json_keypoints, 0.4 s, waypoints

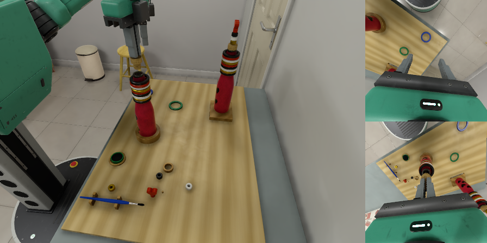R 501 13 328, 1 0 -100, 32 95 0, 5. L 456 284 260, -1 0 -100, -31 95 0, 70. Base. Camera 659 -464 542, -5 73 -69, 100 8 1
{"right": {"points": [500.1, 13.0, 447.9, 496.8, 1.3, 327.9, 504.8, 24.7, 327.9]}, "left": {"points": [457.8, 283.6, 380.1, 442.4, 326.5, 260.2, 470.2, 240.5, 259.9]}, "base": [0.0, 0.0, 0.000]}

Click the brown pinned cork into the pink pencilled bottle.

{"right": {"points": [499.2, 11.8, 440.1, 496.9, 2.9, 320.0, 503.2, 21.9, 320.2]}, "left": {"points": [457.5, 283.0, 380.3, 442.2, 326.0, 260.4, 470.1, 240.0, 260.2]}, "base": [0.1, 0.0, 0.000]}
